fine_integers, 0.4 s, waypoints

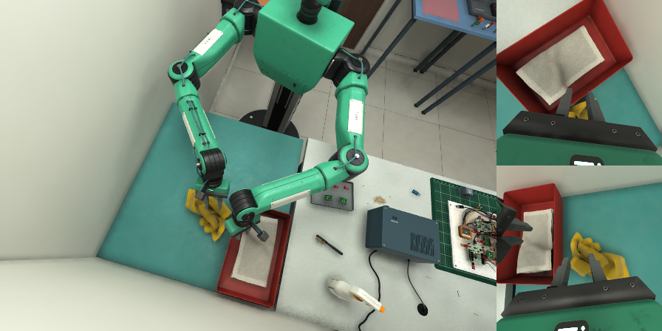R 780 91 185, 41 28 -87, 43 -90 -8, 36. L 802 237 181, 23 22 -95, 89 -45 11, 28. Base. Camera 890 223 1020, -35 -13 -93, -55 83 10
78015,9125,18465,-28002,-6087,-7065,3639,80231,23735,18110,-25750,-16118,-4878,2810,0,0,0

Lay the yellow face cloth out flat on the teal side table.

78406,9090,18141,-28005,-6084,-7026,3639,80637,23689,17769,-25668,-16086,-4839,2810,-1941,2106,-635
